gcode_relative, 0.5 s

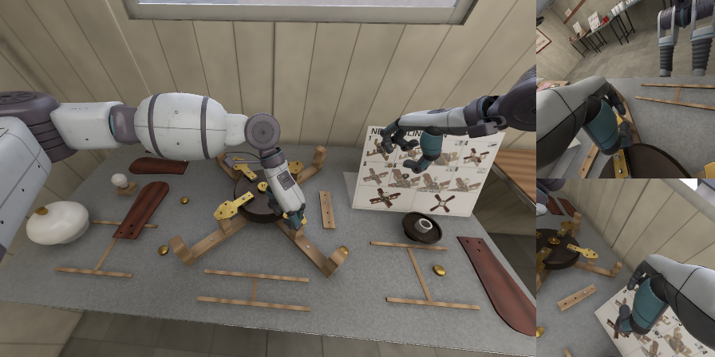R 645 -264 274, 1 0 -100, 85 52 1, 22, tips 24 28 133, 25 87 135, 9 54 92. L 501 17 134, 0 0 -100, 65 76 0, 7, tips 24 -39 133, 26 -78 135, 9 -54 93. Base. Camera 217 13 620, 66 11 -75, 16 -99 0

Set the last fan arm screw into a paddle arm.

T1 G91 G1 X0.0 Y0.0 Z0.0 A0.0 B0.0 C0.0 S22.0
T2 G91 G1 X30.8 Y-23.5 Z23.1 A-0.6 B0.4 C7.7 S6.6
